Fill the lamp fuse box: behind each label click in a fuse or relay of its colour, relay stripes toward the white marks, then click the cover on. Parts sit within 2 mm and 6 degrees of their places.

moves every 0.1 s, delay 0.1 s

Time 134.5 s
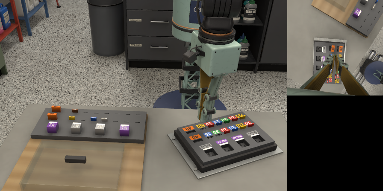C533 R547638435499600501468499595003e556476524

R525516492499496499500
R513515496
R504510498
R500505500
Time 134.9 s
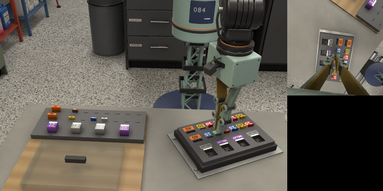C533 R557644432500600500463500593003e563482521

hold
hold
hold
R499504500
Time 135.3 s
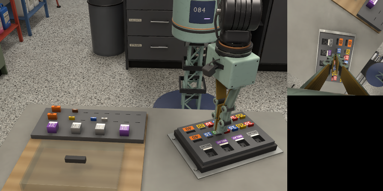C533 R557645432500600500463500593003e563482521

R499507500
R499508500
R500507500
R500507500
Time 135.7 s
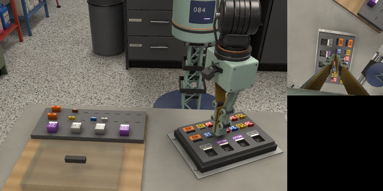C533 R556647432500600500463500593003e563484520

R500511500
R500514500
R500516500
R500516500
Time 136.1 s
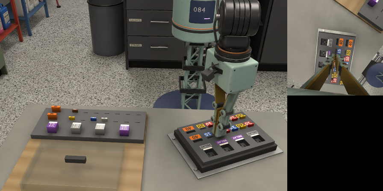C533 R556648432500600500463500593003e563485519

hold
R500506500
R500499500
R500498500
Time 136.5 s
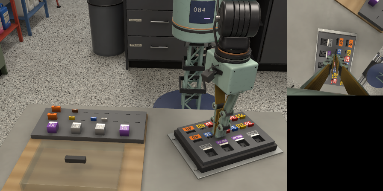C533 R556649432500600499463500593003e563485519

hold
hold
R500499500
R500500500500500500510
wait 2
